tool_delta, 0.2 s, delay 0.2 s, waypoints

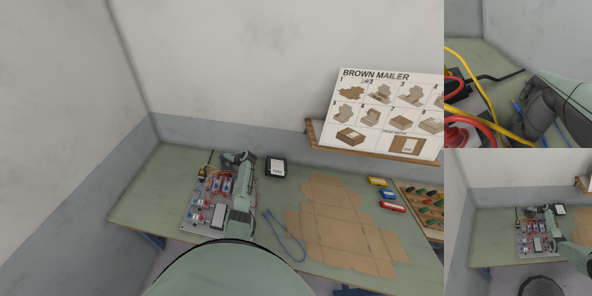R 7 832 619, -33 94 -9, -28 0 96, 21, tips 22 28 129, 22 84 131, 8 53 89, -14 48 80. Base. Head 7 46. Camera 835, 0 72 70, 100 0 0

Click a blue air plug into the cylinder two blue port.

R499500504500500500492t500505500i501495500m500500499r500500499
